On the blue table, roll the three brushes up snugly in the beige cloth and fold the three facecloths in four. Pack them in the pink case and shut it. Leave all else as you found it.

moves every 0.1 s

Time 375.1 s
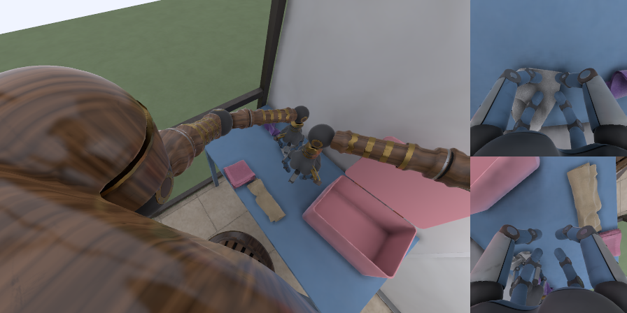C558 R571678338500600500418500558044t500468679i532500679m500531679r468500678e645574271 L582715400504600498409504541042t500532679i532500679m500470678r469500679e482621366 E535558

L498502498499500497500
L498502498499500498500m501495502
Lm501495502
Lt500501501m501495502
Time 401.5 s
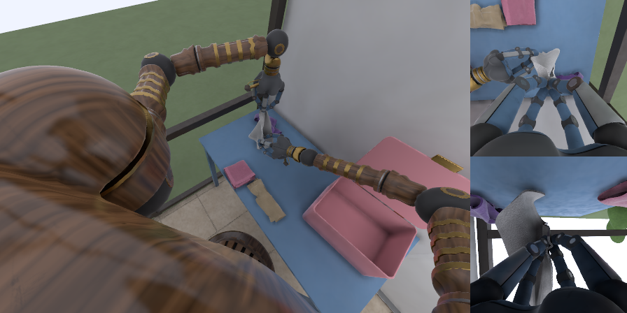C558 R539691394436542564429436471000t500491683i516503682m502510684r487497681e632603275 L536640410500600500404500526007t500514679i517499680m500487679r486499680e435578384 E535558

hold
hold
hold
hold
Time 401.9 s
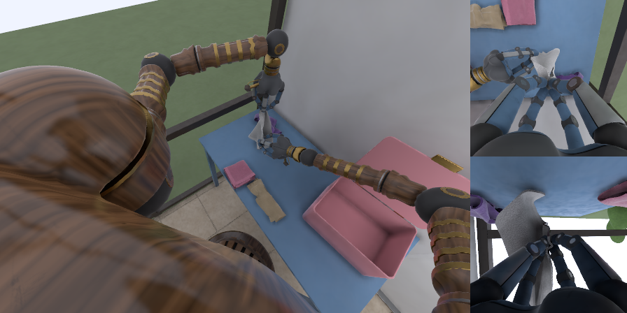C558 R539691394436542564429436471000t500491683i516503682m502510684r487497681e632603275 L536640410500600500404500526007t500514679i517499680m500487679r486499680e435578384 E535558

hold
hold
hold
hold
hold
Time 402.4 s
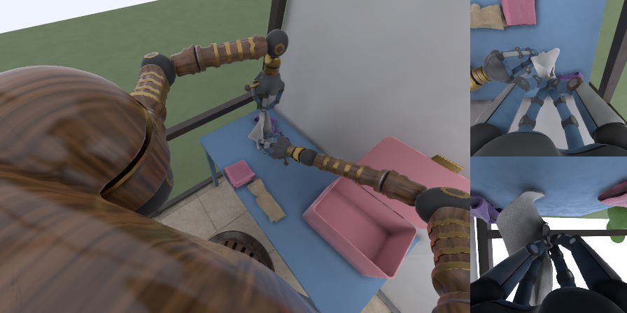C558 R539691394436542564429436471000t500491683i516503682m502510684r487497681e632603275 L536640410500600500404500526007t500514679i517499680m500487679r486499680e435578384 E535558

hold
hold
hold
R503496492498501498500 L500499496
R506494485496501496500 L499499493
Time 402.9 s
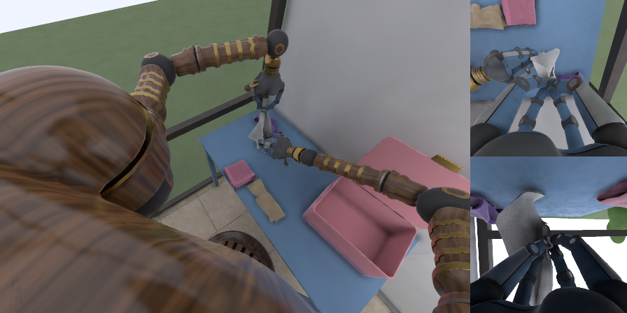C559 R539690393437544564428436472000t500491683i516503682m502510684r487497681e633602274 L536641409500600500404500526007t500514679i517499680m500487679r486499680e435578383 E535558

R507493481494501496500 L499499491500499500500
R507492479494501495500 L499499490
R508491478493501494500 L499500490
R508489477492501494500 L499501489
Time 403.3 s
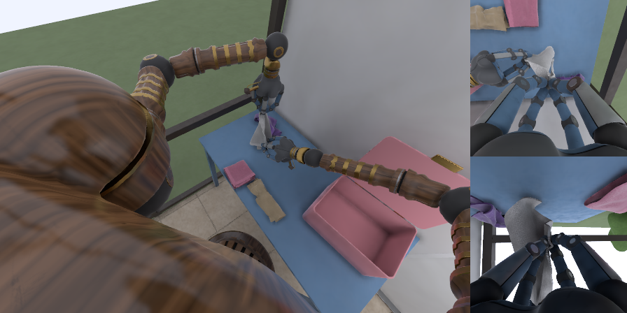C558 R542688386441552562424439479000t500491683i516503682m502510684r487497681e639593272 L535641407500600500403500525007t500514679i517499680m500487679r486499680e434579383 E535558

R509488476492501493500 L498501489500499500500
R509487474491501493500 L498500488
R508485474490501493500 L498500487500499500500
R508484474490501492500 L498500487
